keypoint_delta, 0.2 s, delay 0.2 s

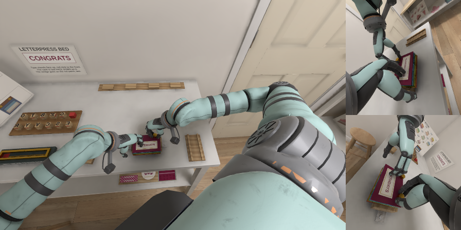R -45 551 321, 0 100 0, -95 1 30, 12, tips 14 29 104, 18 53 106, 3 54 106. L -125 553 258, 1 100 2, -72 2 -69, 53, tips 13 -7 104, 18 -72 105, 3 -72 105. Base. Head -40 49. Camera 1415, 4 79 62, 100 -5 0

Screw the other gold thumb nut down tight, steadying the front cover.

R501500504505500530497500473t500496500i500503499m500503499 L501507502494499493501503499t500500500i500501501m500495503 B500500500 E500500
